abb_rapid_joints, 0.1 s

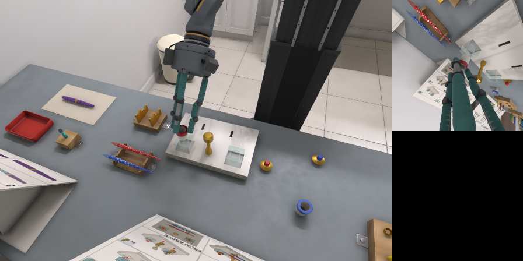R joints 90 -66 76 114 -4 -61 102, 525 -265 119, 69 1 -73, -73 0 -69, 39. Torso joints 976. Camera 828 -68 571, -54 -27 -80, -37 93 -6
MoveAbsJ [89.5,-66.4,75.9,113.6,-4.4,-61.0,102.1], vmax, fine, tool0;
g_MoveTo 38.8;
Set_torso [976.1];

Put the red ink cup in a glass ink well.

MoveAbsJ [89.3,-66.5,76.9,113.0,-3.2,-61.5,102.1], vmax, fine, tool0;
g_MoveTo 32.9;
